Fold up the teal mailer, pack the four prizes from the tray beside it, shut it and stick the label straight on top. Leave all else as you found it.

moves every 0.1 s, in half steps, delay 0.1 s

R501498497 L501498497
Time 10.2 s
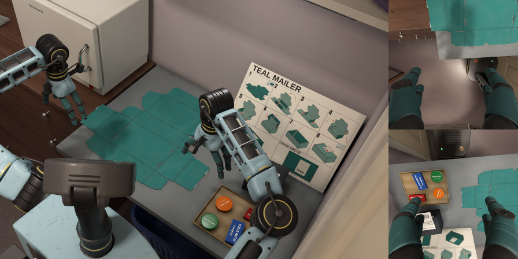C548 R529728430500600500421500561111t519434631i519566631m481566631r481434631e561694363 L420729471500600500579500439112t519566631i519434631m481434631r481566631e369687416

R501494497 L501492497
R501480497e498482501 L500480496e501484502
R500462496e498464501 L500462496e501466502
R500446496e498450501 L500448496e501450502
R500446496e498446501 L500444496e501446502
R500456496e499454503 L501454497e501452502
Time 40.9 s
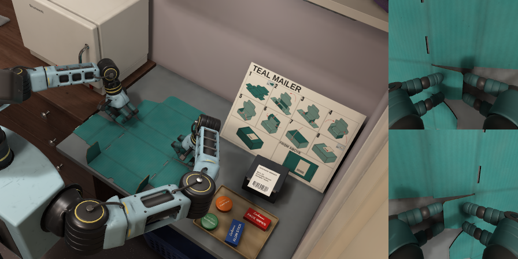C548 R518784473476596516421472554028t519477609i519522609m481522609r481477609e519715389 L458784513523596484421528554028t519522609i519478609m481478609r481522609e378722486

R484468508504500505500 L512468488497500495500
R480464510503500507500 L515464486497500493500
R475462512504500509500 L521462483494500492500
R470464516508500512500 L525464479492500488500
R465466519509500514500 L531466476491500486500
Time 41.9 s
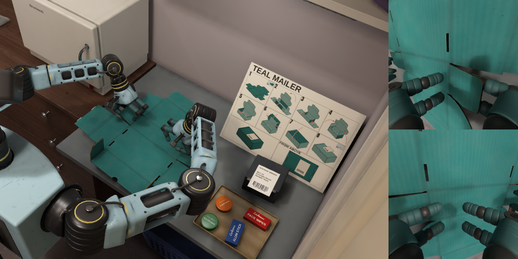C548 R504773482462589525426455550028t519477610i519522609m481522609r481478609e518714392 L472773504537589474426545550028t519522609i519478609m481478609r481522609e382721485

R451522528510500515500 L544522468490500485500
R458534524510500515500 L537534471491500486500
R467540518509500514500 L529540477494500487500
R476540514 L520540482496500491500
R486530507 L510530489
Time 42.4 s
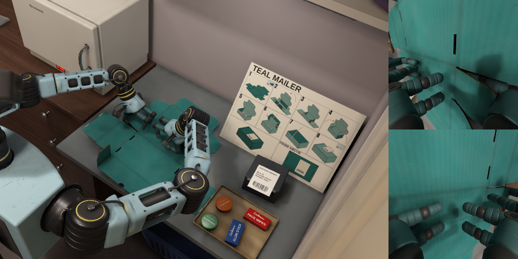C548 R496779487454583530431445547028t519477610i519522609m481522609r481478609e514720395 L480779499545584468431555547028t519522609i519478609m481478609r481522609e386726481

R507498492501502497500 L491498500501500502500
R529464477497502493500 L470464516505500506500t500499499
R549438463495500489500 L448436531507500510500
R556428455491500486500 L438428537509500514500
R549432454486500480500 L437432530514500520500
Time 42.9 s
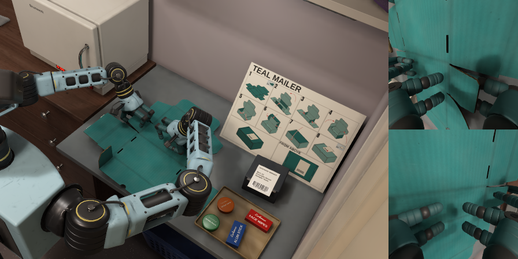C548 R502773483458586529429449548028t519478609i519522609m481522609r481478609e518716391 L474773502542586471429551549028t519522609i519478609m481478609r481522609e382723484

R537444456484500476500 L444444518516500524500
R520462468486500480500 L461462507514500520500
hold
Lt500500501
hold
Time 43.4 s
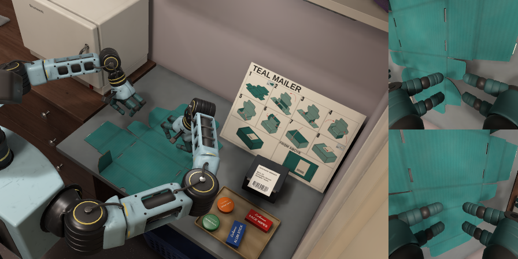C548 R507766478468592522424461552028t519478609i519522609m481522609r481478609e521710388 L467766505532592478424539552028t519522609i519478609m481478609r481522609e378717487

L497498499
hold
hold
hold
L496498497
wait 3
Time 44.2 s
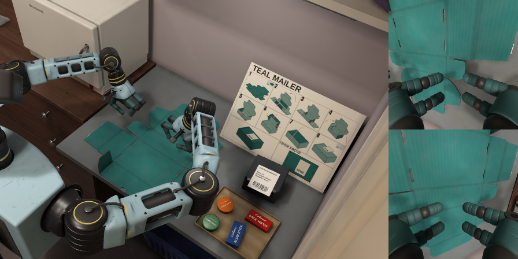C548 R507766478468592522424461552028t519478609i519522609m481522609r481478609e521710389 L466766505532592478424539552028t519522609i519478609m481478609r481522609e378717487

R531504476501500502500 L501516502496502495500
R563508456502500504500 L502534504493502490500
R591512439503500505500 L501550506492502488500
R597514434504500505500 L497554504
R595522435504502505500 L495552503497500493500
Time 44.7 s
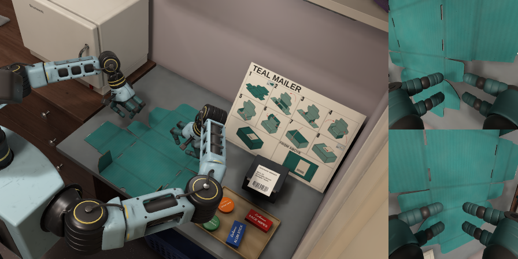C548 R519768470466591523425459551028t519478609i519522609m481522609r481478609e524711381 L467773506536590474426544551028t519522609i519478609m481478609r481522609e378721486

R586532439505502506500 L492548502
R563552455503502507500 L494538501498500496500
R537568471503500507500 L496532500
R515568489 L499526498
R501556497 L501524497
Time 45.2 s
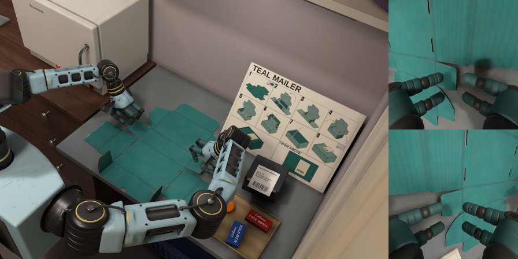C548 R531778461461588526428453551028t519478609i519522609m481522609r481478609e524716376 L466781506538589473427546551028t519522609i519478609m481478609r481522609e378725485

R491534504 L504516494
R484516508 L505508493
R480504510 L506502490
R478500510e497496512 L506498490
R480498510 L507498492
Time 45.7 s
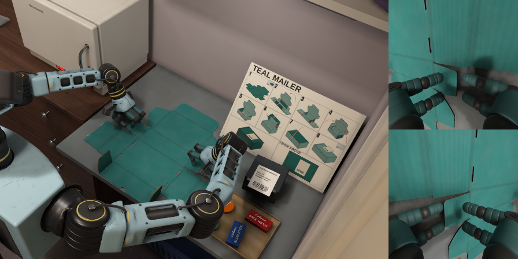C548 R529783463461588526427453551028t519478609i519522609m481522609r481478609e524718378 L468783505538589473427546551028t519522609i519478609m481478609r481522609e380725484

R483496510 L507494492
R486490507 L507488492
R487484506 L506482490t500500499
L504484494
hold
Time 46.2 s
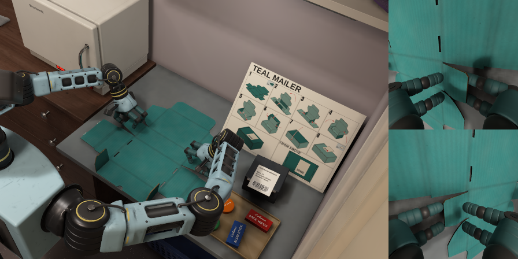C548 R526781465462588526427453551028t519477609i519522609m481522609r481478609e524717379 L470781504538589473427546551028t519522609i519478609m481478609r481522609e380725484

Rt500501499
hold
hold
R485478496499500498500t500501500
R468458493497500495500
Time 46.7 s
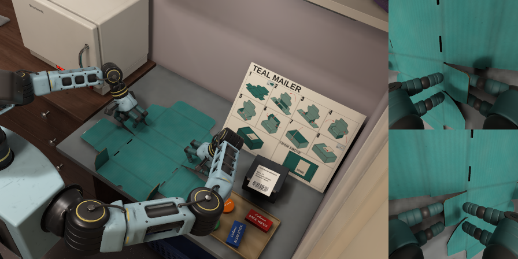C548 R526781465462589526427454551027t519478609i519522609m481522609r481478609e524716378 L470781504538589473427546551028t519522609i519478609m481478609r481522609e381725484

R433456494496500491500 L496500497
R401468497493500490500 L496500497t500500501
R376486500493500490500
R365498500494500492500 L497500499
R366508502494500492500t500499500
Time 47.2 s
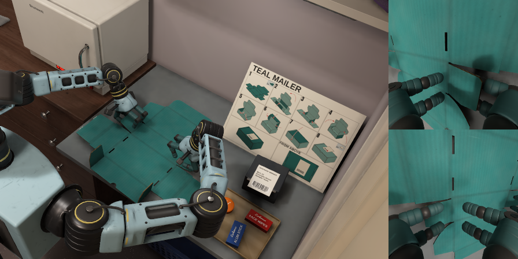C548 R508775465468592523425461553027t519479609i519522609m481522609r481478609e525713376 L470781504538589473427547551028t519522610i519478609m481478609r481522609e381725484

R373518503495498494500 L499500498t500500499
R390532506495498494500 L499502498
R413542508
R445542506
R472536502
